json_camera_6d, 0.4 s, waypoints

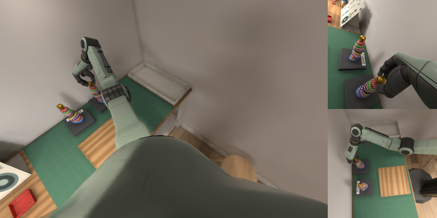R -493 -174 777, 0 54 84, -99 10 -6, 23, tips 19 33 148, 31 75 150, 8 75 150, -13 48 76. Base. Camera 780, 0 -54 -84
{"arm": {"position": [-0.493, -0.174, 0.777], "rotation": [0.122, 0.838, -0.531, -0.993, 0.104, -0.064], "gripper": 0.023, "thumb": [0.019, 0.033, 0.148], "index": [0.031, 0.075, 0.150], "middle": [0.008, 0.075, 0.150], "ring": [-0.013, 0.048, 0.076]}, "base": [0.000, 0.000, 0.000]}

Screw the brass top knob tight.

{"arm": {"position": [-0.493, -0.174, 0.777], "rotation": [-0.304, 0.804, -0.510, -0.953, -0.258, 0.162], "gripper": 0.008, "thumb": [0.021, 0.042, 0.146], "index": [0.030, 0.070, 0.149], "middle": [0.008, 0.070, 0.148], "ring": [-0.013, 0.049, 0.071]}, "base": [0.000, 0.000, 0.000]}
